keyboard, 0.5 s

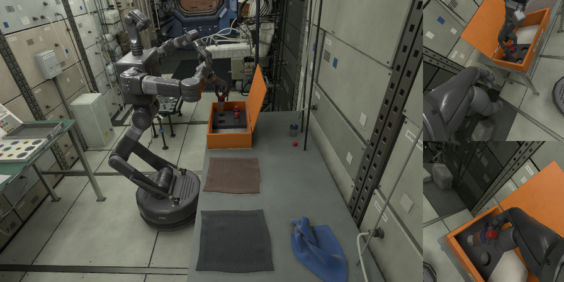R 15 632 1476, 0 100 0, 93 0 36, 15, tips 15 30 124, 24 59 125, 5 62 125, -10 42 56, -22 41 51. L -82 514 1715, 0 100 1, -78 -1 63, 41, tips 15 -19 124, 24 -75 125, 6 -75 125, -10 -40 66, -22 -39 59. Base. Camera 797, -4 55 84, 100 7 0

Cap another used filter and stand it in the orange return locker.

R> d1 f35 x15
